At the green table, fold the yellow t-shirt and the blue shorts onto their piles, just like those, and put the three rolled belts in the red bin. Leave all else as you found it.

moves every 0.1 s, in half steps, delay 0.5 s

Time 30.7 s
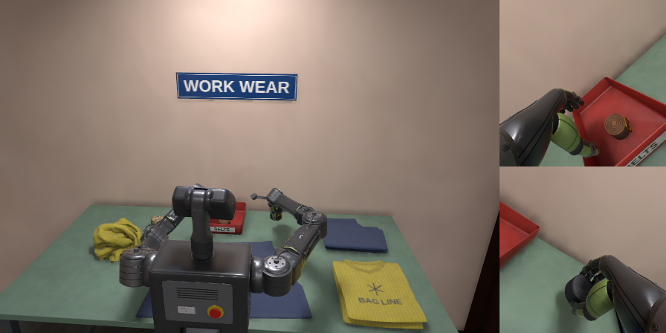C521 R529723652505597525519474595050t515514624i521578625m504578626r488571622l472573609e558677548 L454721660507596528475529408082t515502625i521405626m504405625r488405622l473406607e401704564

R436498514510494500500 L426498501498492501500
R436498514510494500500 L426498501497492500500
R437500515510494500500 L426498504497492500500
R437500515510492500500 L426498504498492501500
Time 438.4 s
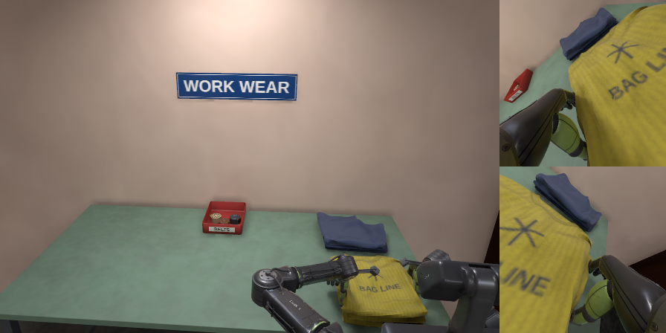C521 R658739535500600500513500599091t516495624i521601626m504602625r488602621l472602603e695724455 L583739526500600500497500400092t515505624i521398625m504398625r487397622l472398604e512684470

R527488496t497498500 L473488499t498503500e483486488
R529488494t495497500 L472488500t496503500e481488487
R529488494t495497500 L473488499t496503500
R526490497 L476490499
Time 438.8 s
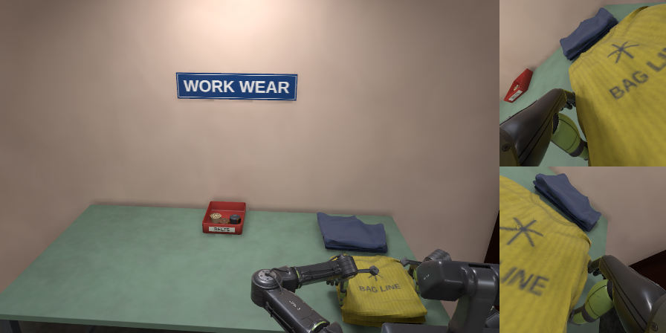C521 R659738535500600500513500599090t520495624i521598626m504602625r488602621l472602603e696724455 L582738526500600500497500400092t519505624i521398625m504398625r487397622l472398604e510684469

R522490498 L482488500
R513494497 L489492499
hold
hold
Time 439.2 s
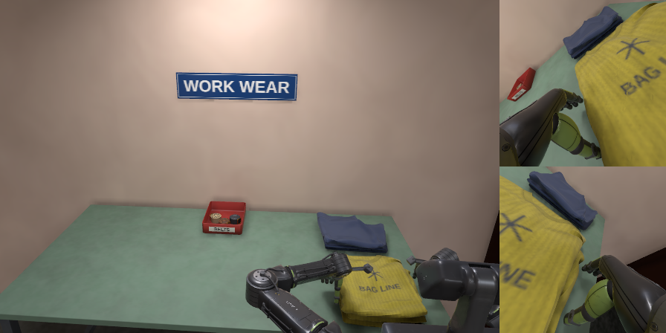C521 R665736534500600500513500599093t516492624i521598626m504602625r488602621l472602603e700723453 L576736526500600500497500400096t516508624i521397625m504398625r487397622l472398604e506682466

hold
hold
R501486494t500496499i500508498m500504500r500504500l499502499 L500488497503502500500t500504499i500497499m500496500r500496500l500497499
R501474492503498500500 L499476496
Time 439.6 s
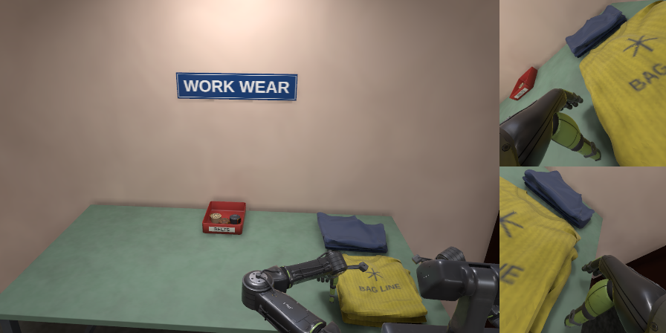C521 R668735534500600500513500599094t515492624i521598626m504602625r488602621l472602603e702722453 L573735526500600500497500400096t515508624i521397625m504398625r487397622l472398604e504682465

R501458489504496499500r500504500 L498460491504504499500
R500448484504494499500 L495448488506506501500
R502438480506494501500 L497440487507506499500
R499436477507494499500 L499438486507506499500
R500436474507494499500 L497436484507506499500e490472488
R497436471507496499500 L498436481507506499500
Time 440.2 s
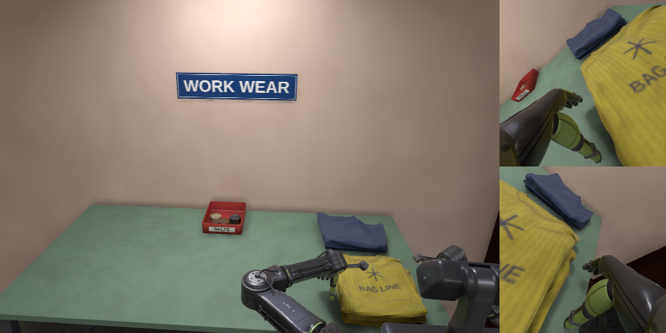C521 R668731533500600501512499599096t515488623i521604625m504606625r488606621l472604603e702721453 L573731526500600502496502400096t515512623i521395624m504394625r487393621l472397603e503680464

R496438470508496501500 L499438480507506499500
R496438467508496501500 L498440478507506499500
R496440464507496499500 L499440477507506499500
R495440463507496499500e518466506 L501440476507506499500
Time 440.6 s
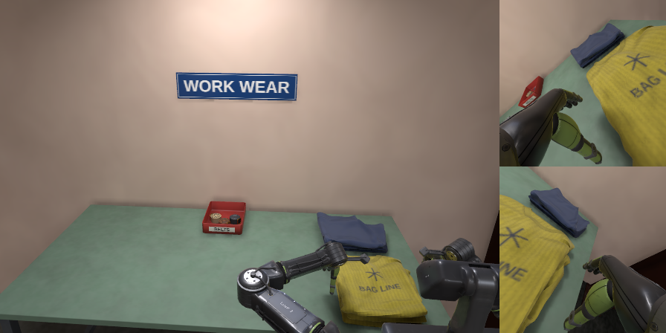C521 R668717529500600506507494600096t515488623i521604625m504606625r488607621l472604602e704717454 L572718523501600507491507401096t515512623i521395624m504394625r487393621l472397603e500675461

R494442461507494499500e533454499 L501440476509506498500
R495442460507494499500e539444494 L502442475509506498500
R493442457508496501500e539442491 L504444473507506499500
R492444455508496501500e534442490 L503444472507506499500
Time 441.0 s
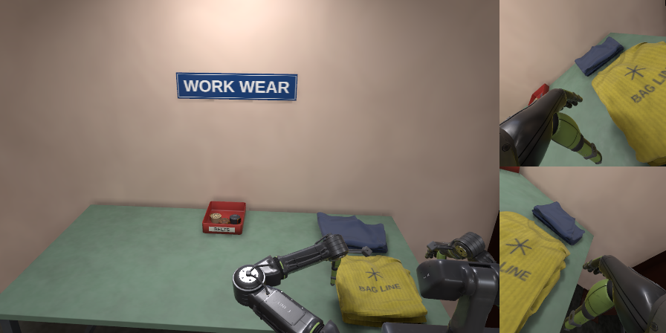C521 R667706523500599512505488599096t515488623i521604625m504606625r488607621l472604602e706714455 L572706520502599512487512402096t515512623i521395624m504394625r487393621l472397603e498672459

R492450455506496501500e535442486 L503450472507506499500
R494454458506496501500e533446483 L502454475507504499500
R495466465506496501500e524460485 L503466479504504499500
R495474475e514472491 L503474485503502500500
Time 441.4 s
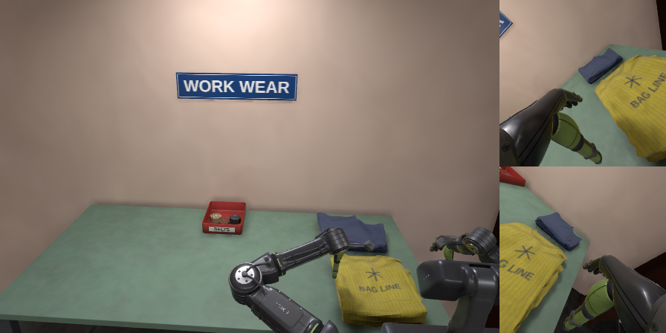C521 R665692514500598519501481598096t515488623i521604625m504606625r488607621l472604602e714701455 L573692515504598519483519403096t515512623i521395624m504394625r487393621l472397603e496667455

L501488492
hold
hold
R500498497
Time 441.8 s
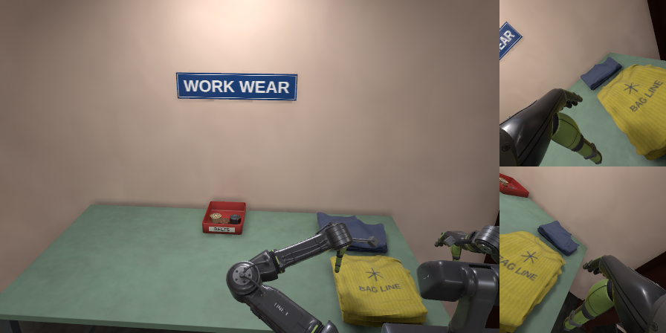C521 R664683506499597524498476597096t515488623i521604625m504606625r488607621l472604602e720690452 L573683510505597524479524405096t515512623i521395624m504394625r487393621l472397603e495664453

hold
hold
hold
hold
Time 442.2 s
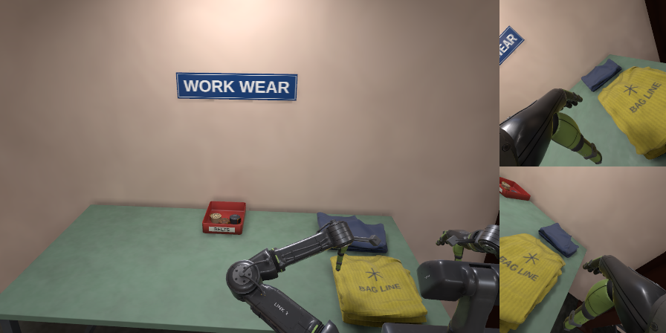C521 R664681505499597524498476597096t515488623i521604625m504606625r488607621l472604602e721689451 L573682509505597524479524405096t515512623i521395624m504394625r487393621l472397603e495663453

hold
hold
hold
hold
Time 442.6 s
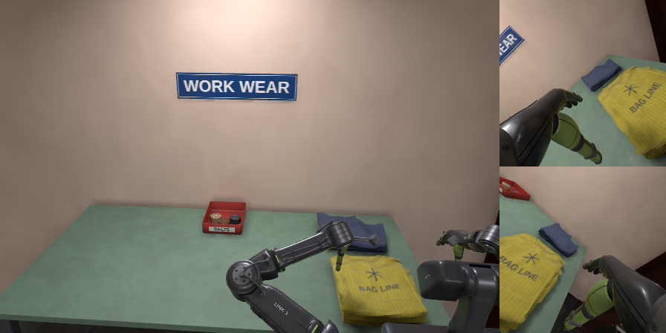C521 R664681505499597524498476597096t515488623i521604625m504606625r488607621l472604602e721689451 L573682509505597524479524405096t515512623i521395624m504394625r487393621l472397603e495663453

hold
hold
hold
hold
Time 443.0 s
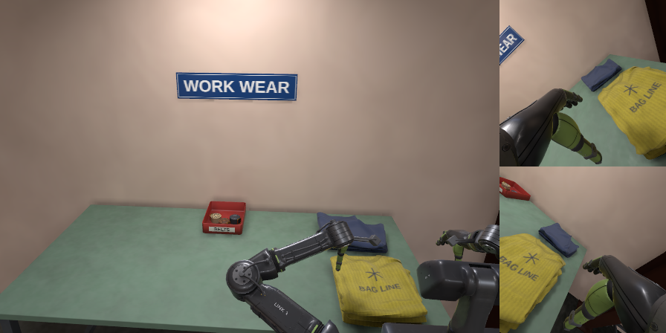C521 R664681505499597524498476597096t515488623i521604625m504606625r488607621l472604602e721689451 L573682509505597524479524405096t515512623i521395624m504394625r487393621l472397603e495663453

hold
hold
hold
hold
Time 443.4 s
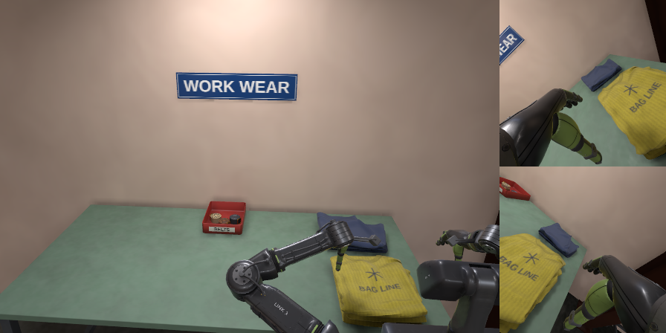C521 R664681505499597524498476597096t515488623i521604625m504606625r488607621l472604602e721689451 L573682509505597524479524405096t515512623i521395624m504394625r487393621l472397603e495663453

done
